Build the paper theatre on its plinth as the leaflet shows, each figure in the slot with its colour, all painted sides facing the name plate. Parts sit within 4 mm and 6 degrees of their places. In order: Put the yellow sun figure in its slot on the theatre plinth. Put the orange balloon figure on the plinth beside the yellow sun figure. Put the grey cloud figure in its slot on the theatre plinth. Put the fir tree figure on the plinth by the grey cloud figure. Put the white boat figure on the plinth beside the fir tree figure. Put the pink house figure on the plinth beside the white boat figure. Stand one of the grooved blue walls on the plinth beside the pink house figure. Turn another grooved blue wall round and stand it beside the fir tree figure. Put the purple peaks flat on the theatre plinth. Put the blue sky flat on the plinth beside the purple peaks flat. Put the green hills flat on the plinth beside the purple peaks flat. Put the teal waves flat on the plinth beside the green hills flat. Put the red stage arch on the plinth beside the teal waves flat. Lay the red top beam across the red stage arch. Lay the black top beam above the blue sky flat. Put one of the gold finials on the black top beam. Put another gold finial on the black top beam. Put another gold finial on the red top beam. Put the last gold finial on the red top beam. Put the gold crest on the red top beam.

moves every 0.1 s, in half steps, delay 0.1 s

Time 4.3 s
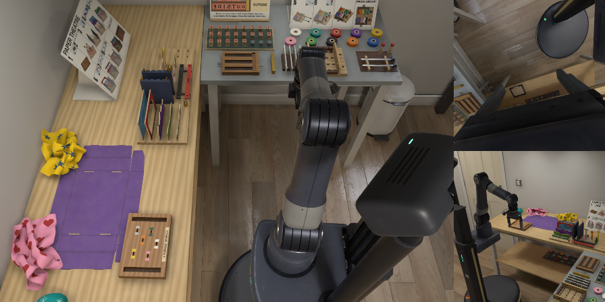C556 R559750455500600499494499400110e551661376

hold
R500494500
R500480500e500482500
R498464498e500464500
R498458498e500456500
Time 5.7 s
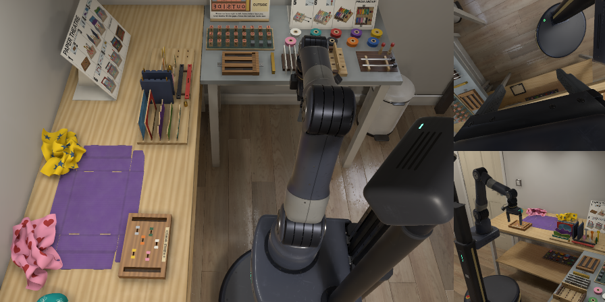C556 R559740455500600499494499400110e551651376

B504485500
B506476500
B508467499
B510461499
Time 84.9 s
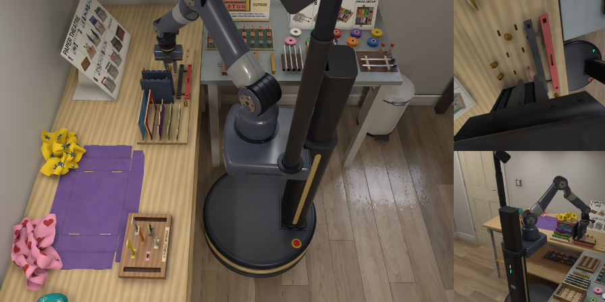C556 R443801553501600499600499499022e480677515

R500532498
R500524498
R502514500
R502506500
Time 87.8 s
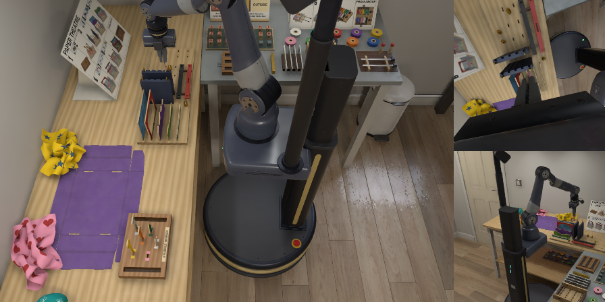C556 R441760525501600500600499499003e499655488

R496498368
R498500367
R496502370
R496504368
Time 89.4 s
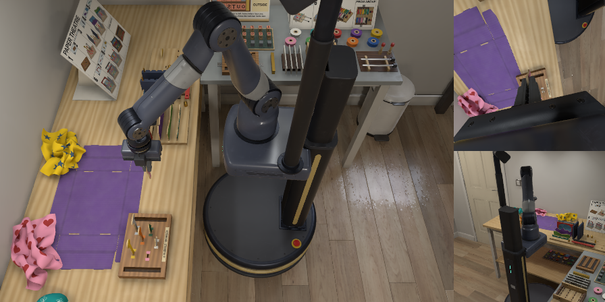C556 R438769410500600500600500498003e495657448

R497532374
R497538374
R495544378
R495556380
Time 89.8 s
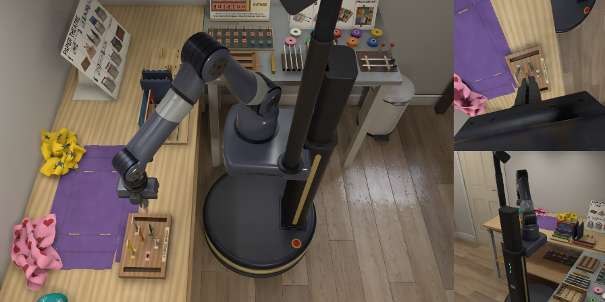C556 R437776382500600500600500498003e488666431

R496566392
R497578418
R498582446
R499568474
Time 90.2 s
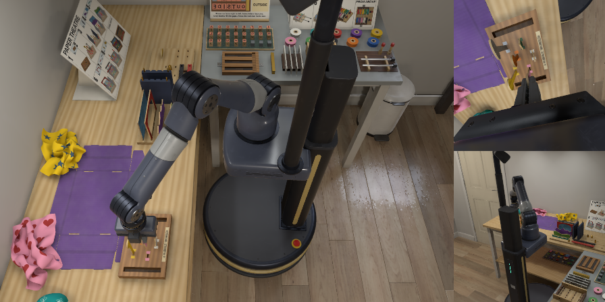C556 R436791361500600500600500498003e482681415

R499548492
R498528500
R500516502
hold
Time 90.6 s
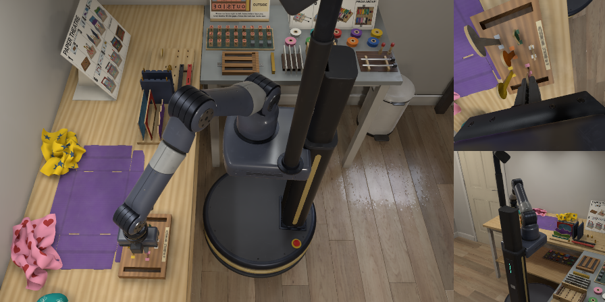C556 R436801359499600500600501498003e479689410

hold
hold
R500500502
hold
R500500504
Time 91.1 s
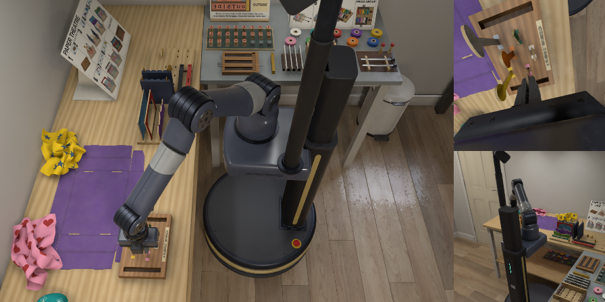C556 R436802359499600500600501498003e479689410

R500502504
R498504504
R498504504
R500504502
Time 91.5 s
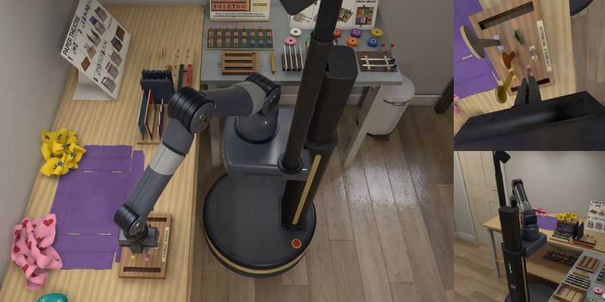C556 R435802359499600500600501498003e478690409

R502508502
R502508502
R502508502
R500508502
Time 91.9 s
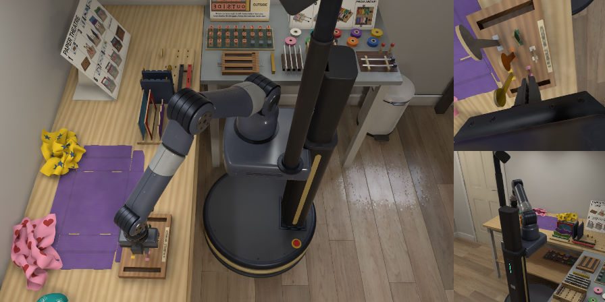C556 R435804359499600500600501498003e478691409

R500508502
R500508502
R502508502
R502508502
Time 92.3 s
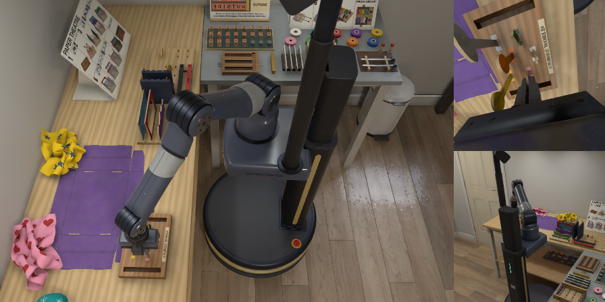C556 R435807359499600500600501498003e477692409

R502508502
R500508502
R500508502
hold
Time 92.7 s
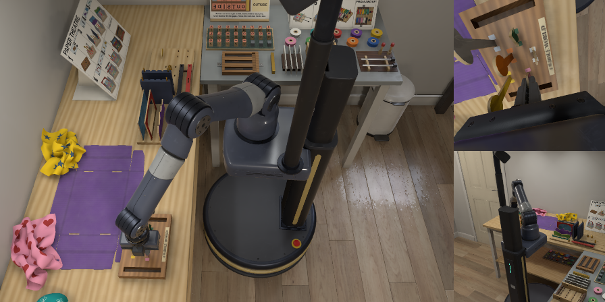C556 R435809359499600500600501498003e477693408

hold
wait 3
R502500504
hold
hold
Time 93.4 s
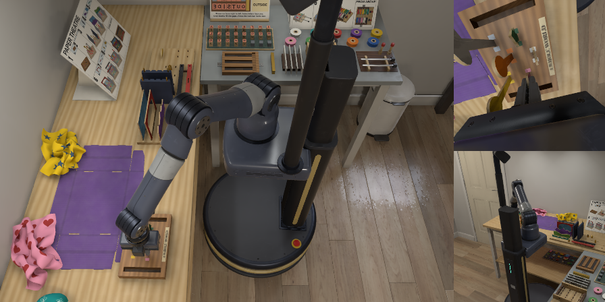C556 R435809359499600499600501498003e477693408

R500500504502500500510
R500500504502500500508
hold
hold
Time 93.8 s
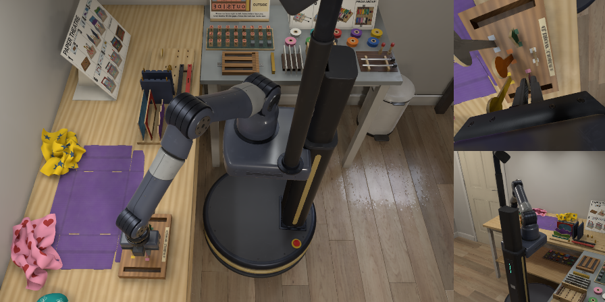C556 R435809360499600500600501498011e477694408

hold
hold
R502482500
R502464502
R502442502
